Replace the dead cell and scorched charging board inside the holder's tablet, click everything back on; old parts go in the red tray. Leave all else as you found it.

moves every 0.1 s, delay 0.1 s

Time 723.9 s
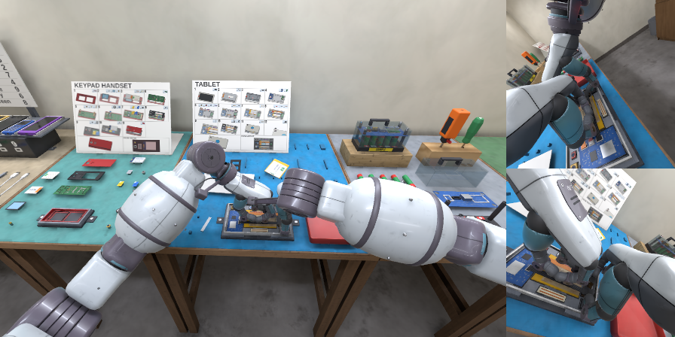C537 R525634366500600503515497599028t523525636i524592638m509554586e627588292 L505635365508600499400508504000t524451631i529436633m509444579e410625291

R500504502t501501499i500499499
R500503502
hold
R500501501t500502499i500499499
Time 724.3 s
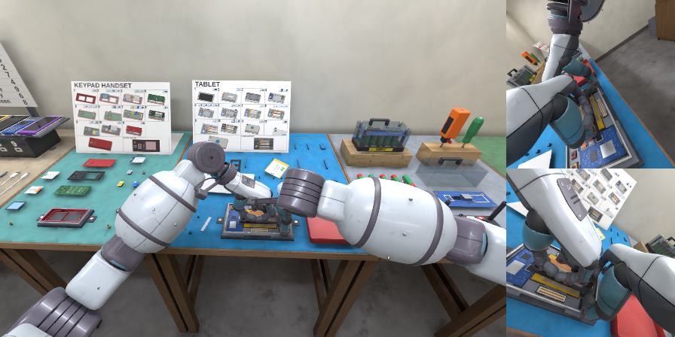C537 R525634366500600503515497599029t524524636i524591638m509555585e627588292 L505635365508600499400508504000t524451631i529436633m509444579e410625291

R500500501
R500500502
R500498502i500499499
R500495502
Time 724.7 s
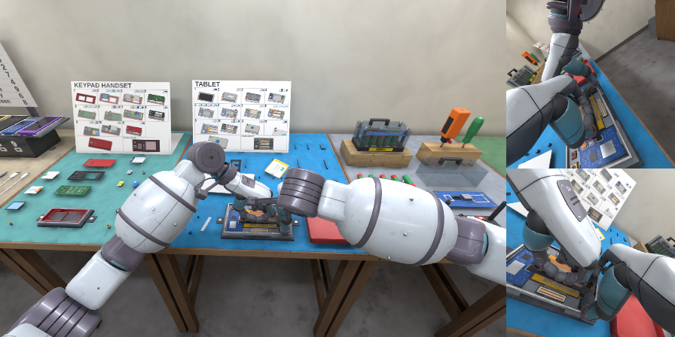C537 R525634366500600503515497599027t524526635i524591637m509555585e627588292 L505635365508600499400508504000t524451631i529436633m509444579e410625291

R500492502e500493503
R500490501e501492503
R500492501m500500501
Rt501501499
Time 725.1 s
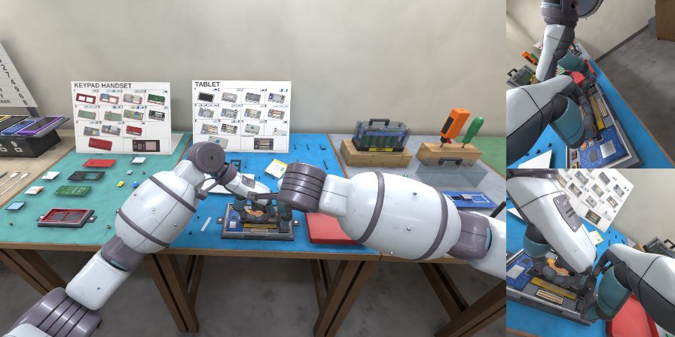C537 R525630366500600503515497599027t523526635i524591636m509555585e628586293 L505635365508600499400508504000t524451631i529436633m509444579e410625291

R500501502
Rt501503498i501497498
hold
R504501509t500504498i501495498
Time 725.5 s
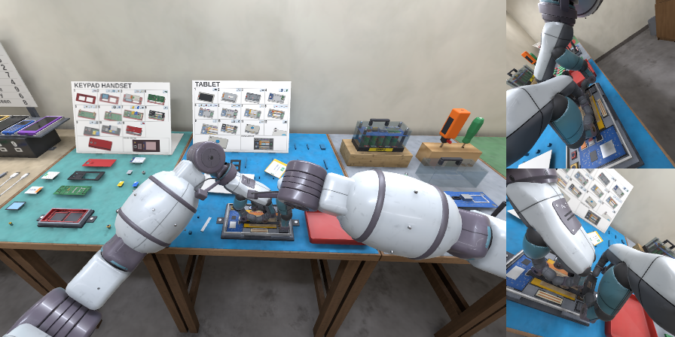C537 R525629366500600503515497599026t524526634i525590636m509555586e628585293 L505635365508600499400508504000t524451631i529436633m509444579e410625291

R510501521499499500500t500505499
R516501534
R519501542500498500500e503491502
R522501547e503489503
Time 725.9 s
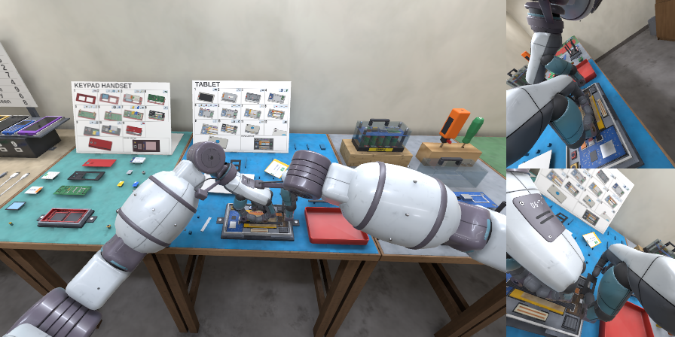C537 R530629376501600502514498599026t524526634i525590635m509555586e628584293 L505635365508600499400508504000t524451631i529436633m509444579e410625291

R523501549500498500500e500491504
R523501549500497500500e498493505
R523500550e497493506
R523500549501498501500e494494508
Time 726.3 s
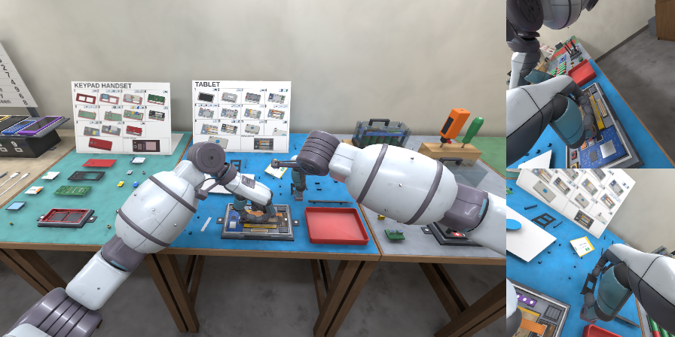C537 R540629396501600502510498599026t524526634i525590635m509555586e628580295 L505635365508600499400508504000t524451631i529436633m509444579e410625291

R522501549501498501500e492495509
R522501549501498500500e490494510
R523501549501498500500e487494512
R522501548501498500500e486494512
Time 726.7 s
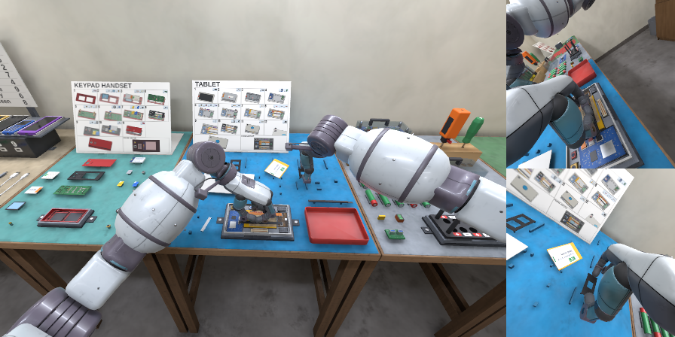C537 R551628418500600502507498600026t524526634i525590635m509555586e622577301 L505635365507600499400508504000t524451631i529436633m509444579e410625291

R521502545501498500500e484495513
R516506536501498500500e486498510
R510513524
R504519513
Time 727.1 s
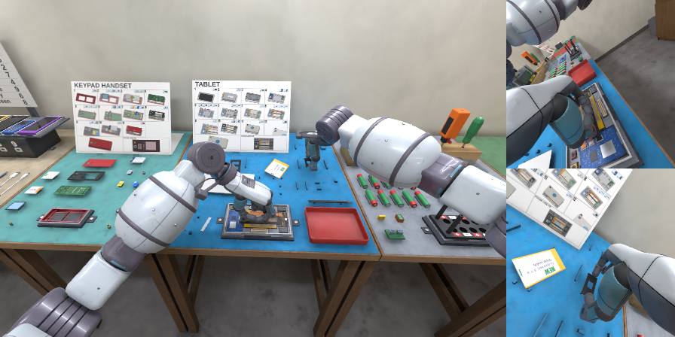C537 R558630432500600502504498600026t524526634i525590635m509555586e616576306 L505635365508600499400508504000t524451631i529436633m509444579e410625291

R502522506
R500520502
R499516501501500500500
R499510502t500504499i500496499
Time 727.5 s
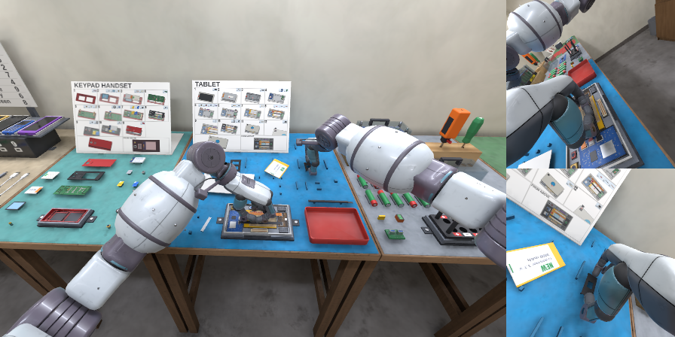C537 R559638433500600503504497600026t524526634i525590635m509555586e614579306 L505635365508600499400508504000t524451631i529436633m509444579e410625291

Rt498500502i499500502m500499503
Rt498497504i498504505m500499506
Rt500494506i499506506m500500507
Rt500493505i499506504
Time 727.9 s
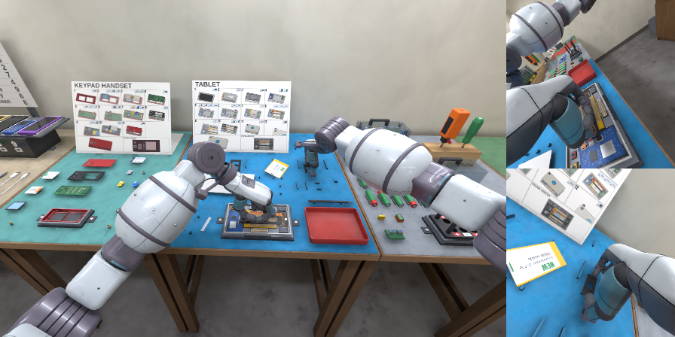C537 R559638434500600503505497600030t523523637i524593640m509554591e614579306 L505635365508600499400508504000t524451631i529436633m509444579e410625291

Rt499495503
Rt499495502
Rt499494503i499502501
Rt498494502
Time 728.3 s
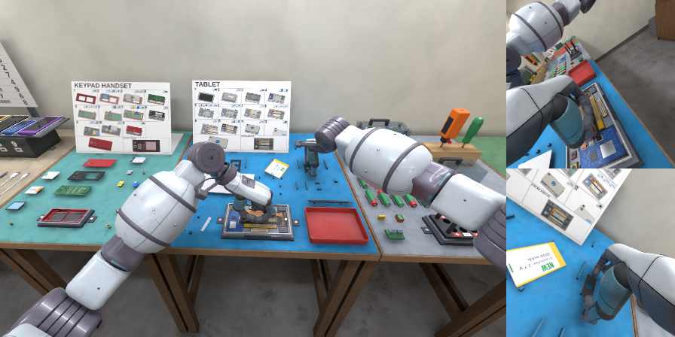C537 R559637434500600504504496600033t522522639i523596641m509555593e614579306 L505635365508600499400508504000t524451631i529436633m509444579e410625291

Rt498493502
Ri500499499
Rt499492501
R501497499t501492501 L497511500
R500483498t502494500i500499499 L495506499
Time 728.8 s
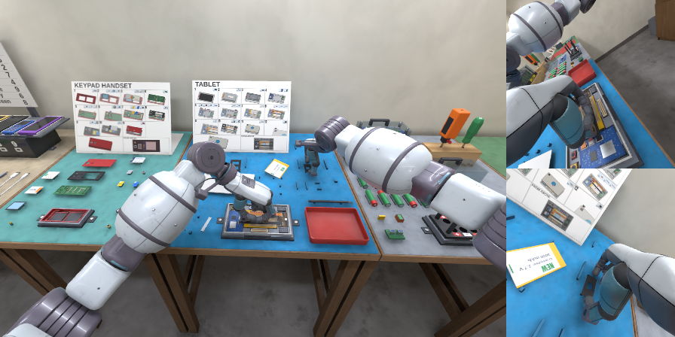C537 R559637433500600503505497600037t521518640i523596641m509555593e615579306 L505635365508600499400508504000t524451631i529436633m509444579e410625291

R496477487t503505494i502496494e514489495 L493500499
R490482471500501500500t502512493i502493494e520493489 L491495498
R487493457500503500500t501514495i502491496e523501483 L493496498
R485498450500503500500t501511498i501490499e523505481 L498501499
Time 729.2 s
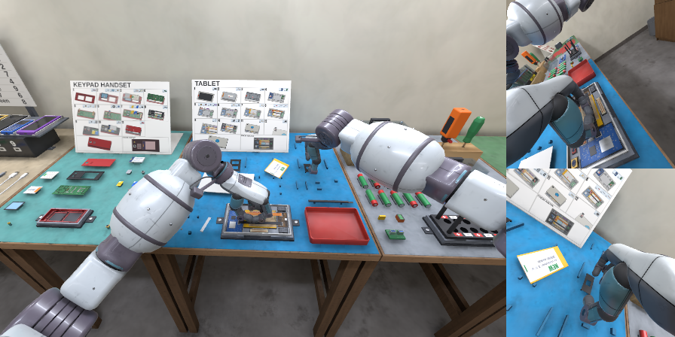C537 R556629425500600504506496600028t524524635i525591636m509555593e620576302 L502634364507600499400507504000t524452633i528436635m509444579e408625290

R485501448499503500500i501489500e521505481 L501507500
R485503447498503500500i501489500e518505483 L501510500
R484502448499503500500t500503499i501495500e516505484 L500511500
R484502448499502500500t500505500i501495500e514505485 L500514500
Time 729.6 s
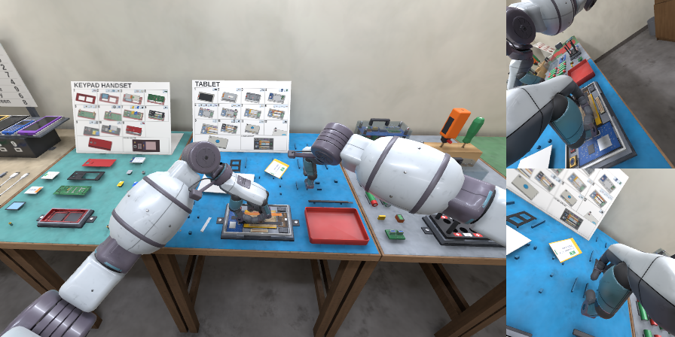C537 R549629403501600504510496599013t524533634i526578636m509555593e629578295 L502635364508600499400508504000t524452632i529437634m509444579e407625290

R483503449498502500500t499508500e511505488 L501515500
R482503451498503500500t500498499i500497499m500500499e507506491
R476504457498503501500t500497500i500499500m500499500e500508496 L500515500
R469503465498503503500t500499500e493509502
